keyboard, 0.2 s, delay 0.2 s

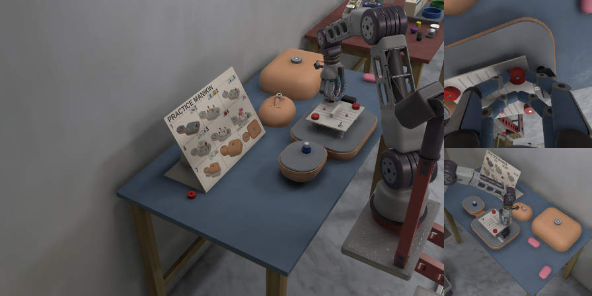R 398 987 1626, 13 98 -14, 77 -1 64, 22, tips 18 -20 146, 18 19 146, -18 5 141, -18 -6 141. Base. Camera 1108, -3 60 80, 100 5 0

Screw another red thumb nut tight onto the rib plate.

> a7 r1 e24 j1 x15
